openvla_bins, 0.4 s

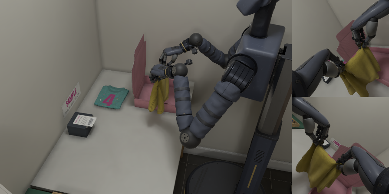R 106 -169 1695, -33 79 51, -94 -24 -25, 0, tips 13 39 124, 22 52 126, 3 55 126, -13 47 122, -28 49 109. L 62 -95 1606, -18 53 83, 68 68 -29, 0, tips 19 -41 124, 23 -54 127, 7 -50 125, -13 -47 122, -28 -49 109. Base. Camera 1264, 0 -77 -63

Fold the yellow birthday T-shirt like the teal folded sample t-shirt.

128 128 128 128 128 128 0 128 128 128 128 128 128 128 128 128 128 128 128 128 128 128 128 128 128 128 127 127 0 128 128 128 128 128 128 128 128 128 128 128 128 128 128 128 128 128 175
